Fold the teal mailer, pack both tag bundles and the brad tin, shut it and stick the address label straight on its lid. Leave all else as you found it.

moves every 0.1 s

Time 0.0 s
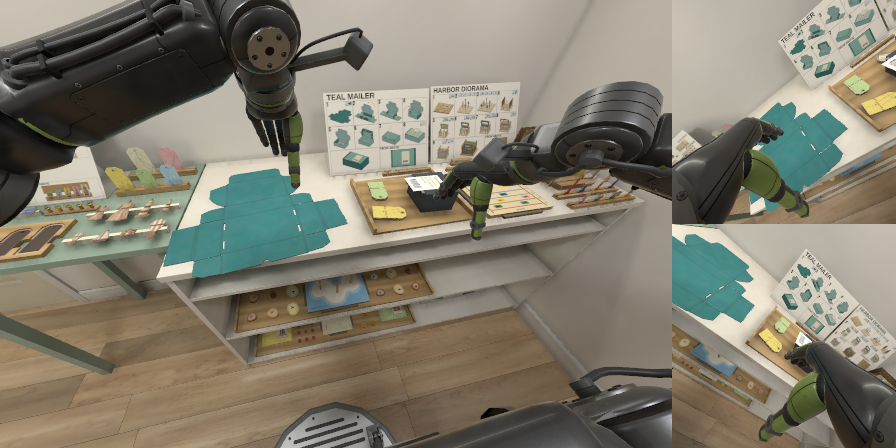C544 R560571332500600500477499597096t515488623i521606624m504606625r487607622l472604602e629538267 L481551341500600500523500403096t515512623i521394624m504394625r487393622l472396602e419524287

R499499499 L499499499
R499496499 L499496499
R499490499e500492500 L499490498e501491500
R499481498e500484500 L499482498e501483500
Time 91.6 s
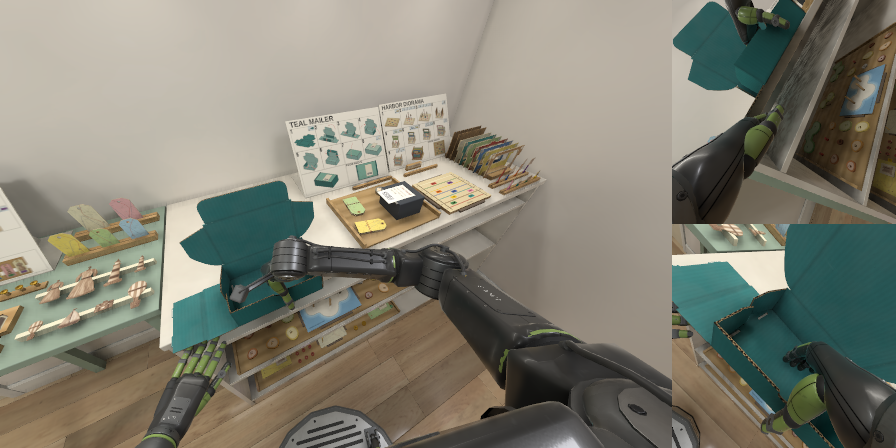C544 R465636326509599491435513575089t515495624i522599625m504600625r487600621l472599605e553595314 L423663280475588541480537409026t555396574i526360602m504350606r483358601l460378586e454616170

hold
Rm501511501 L499497501i500497496
L498489503500501501500i500501500e498498498
Rm501510501 L498481504500501502500i500497496e493498497
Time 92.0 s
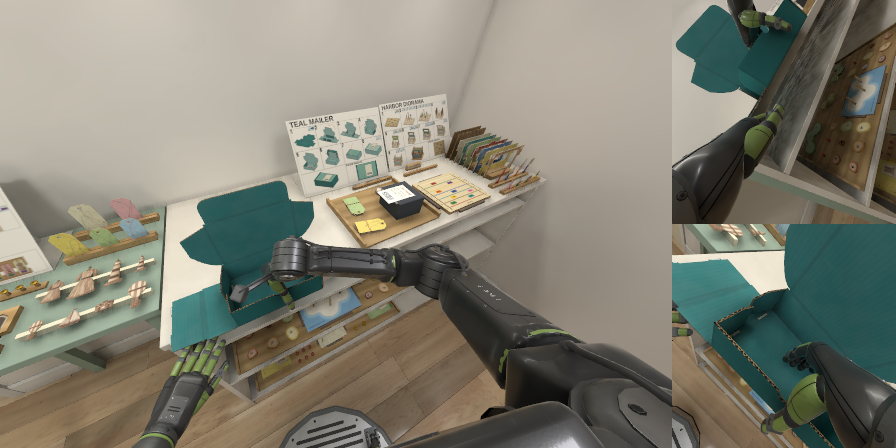C544 R465636326509599491435513575089t515495624i522599625m504600626r487600621l472599605e553595315 L423660280475587541479537409026t555396574i526361603m504350606r483358601l460378586e453616170

L496478506500502502500e484499497
L494478509500505501500l500499499e471500499
Rm500510500 L489481514499510499500
L487484517498514497500
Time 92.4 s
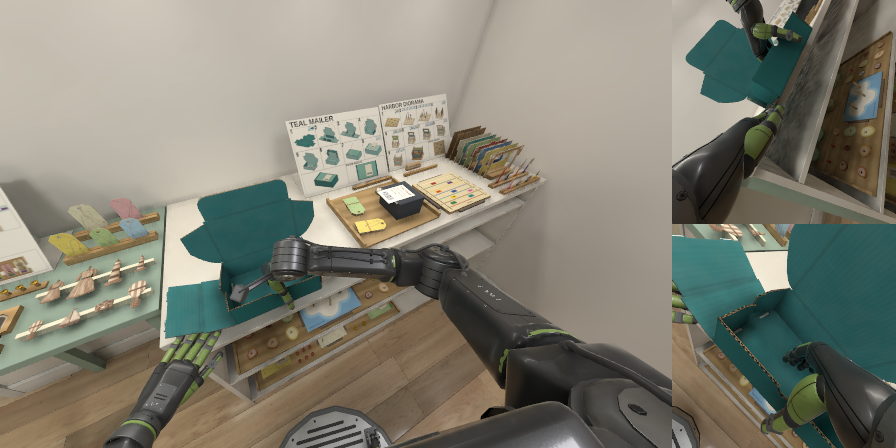C544 R465636327508599491435512575091t515495624i522599625m504603625r487600621l472599605e553595315 L420651284479588543469536412026t555396574i526359600m505351608r483358601l460377585e441615170

L489485516496516494500i500501500m500495494
Rm501505501 L492485515495516492500i500497496m499494492
Rm501504501 L495485514494515491500m499494492
Rm501503501 L497485514494515491500m499494491
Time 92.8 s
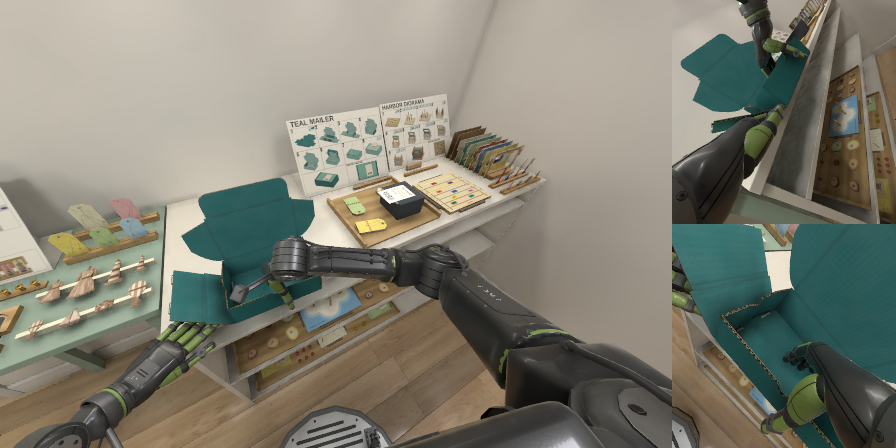C544 R465636327509599491435512575091t515495624i522599625m503603625r487600621l472599605e553595314 L418646289498592538453533418025t555396574i526361603m504350607r483358601l460377585e413611177

Rm501502501 L499486515493515491500i501494492m500494491
L501486516492515491500i501494492m500494491
Rm502501501 L504486517492515493500i501494491m500495491
Rm502500502 L505485517492513495500m500496491
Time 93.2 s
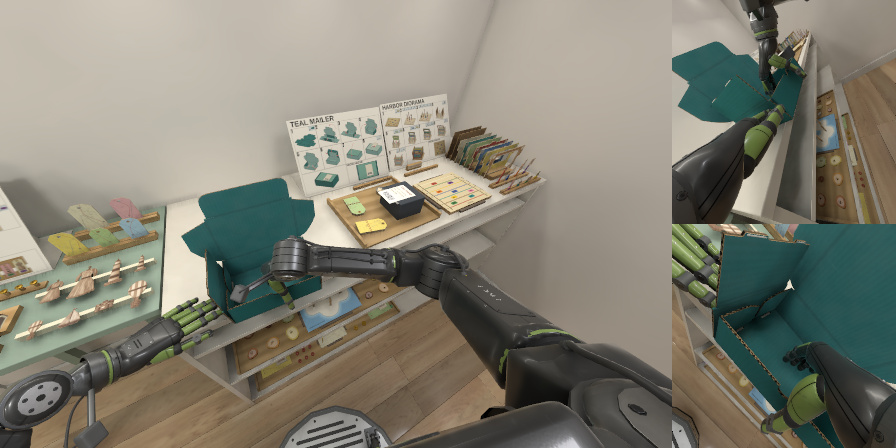C544 R465636327509599491435512575091t515495624i522599625m504603625r487600621l472599605e554595314 L419640295515595525439529426029t555396574i527357597m504347602r483358601l460377585e395605191

Rm502500502 L503480512494509497500i501497494m501499495
Rm501499502 L501475507497506498500i500497496m501498495
Rm501499502 L502473505499504500500m502495493
R504511497495499497500 L504474505i501497497m502496496
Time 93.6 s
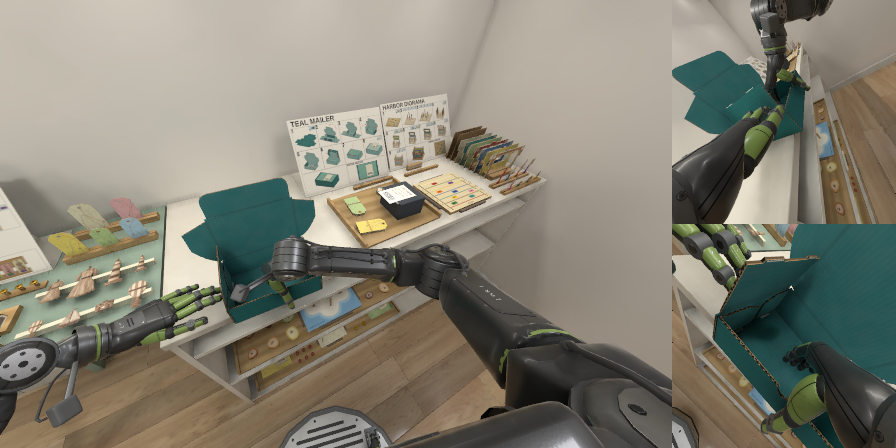C544 R465636327508599491435512575090t515495624i522599625m504602625r487600621l472599605e554595314 L419630298519596520434527430030t555396574i526354593m503347598r483358601l460377585e388601199

Rm501498502 L508481507498501502500i501500500m502497498
L512489510496501503500i500502503m502497499
Rm501497502 L515497512495501506500i500502503m502498499
Rm501496502 L517502511493501507500
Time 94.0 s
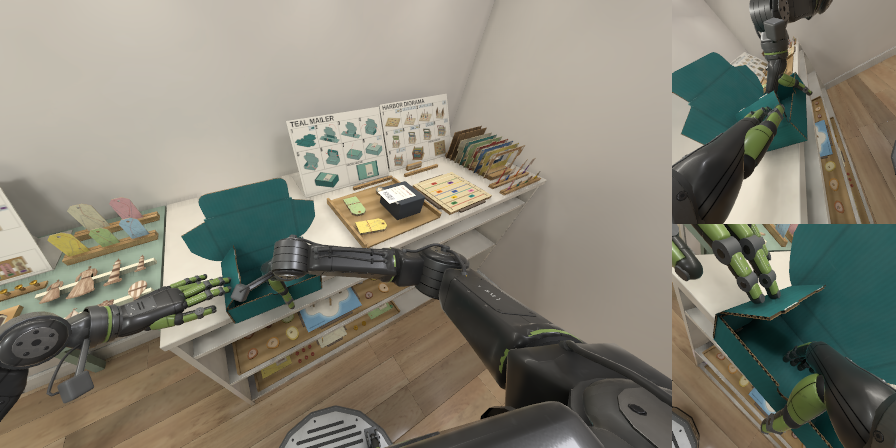C544 R465636327508599491435512575090t515495624i522599625m504602625r487600621l472599605e554595314 L424627301513598514432519429031t555396574i527356596m504344597r483358601l460377585e384599207

L514507508493500506500i500501501m502499500
Rm501495502 L509509505495500505500
Rm501495502 L505507503i500501502
L502503501499500502500i500500501r500497496
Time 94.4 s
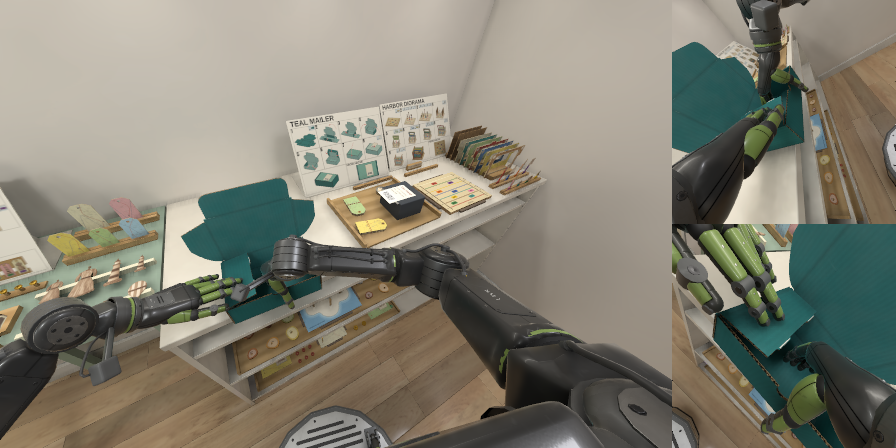C544 R465636327508599491435512575090t515495624i522599625m504601625r487600621l472599605e554595314 L426629303508599509432512428031t555396574i527356597m506343597r483357600l460377585e383600214

Rm501494502 Li500501501m500500501
Li500500501m499501502r500497496
R504510496496501497500t500501500i499499500m501497501r500498500l500499500 Lm499503504r500497495
R505505494497504499500t500507501i499496501m500497501 Lm499505506r499497495
